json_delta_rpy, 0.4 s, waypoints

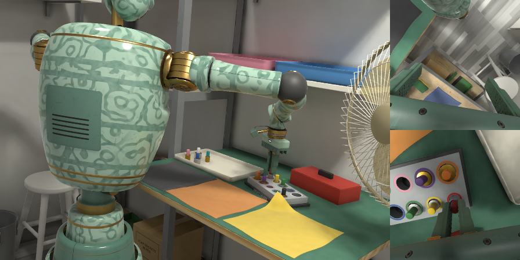R 371 -498 66, 0 1 -100, 76 65 1, 13. L 341 169 232, 0 0 -100, 0 100 0, 110. Base. Camera -1096 -669 519, 93 30 -22, 33 -94 8

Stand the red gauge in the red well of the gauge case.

{"right": {"position": {"x": -0.9, "y": 0.5, "z": -9.3}, "grip": 0.00}, "left": {"position": {"x": 0.2, "y": 0.1, "z": -0.1}}, "base": {"forward": 0.0, "left": -0.1, "turn_left": 0.0}}
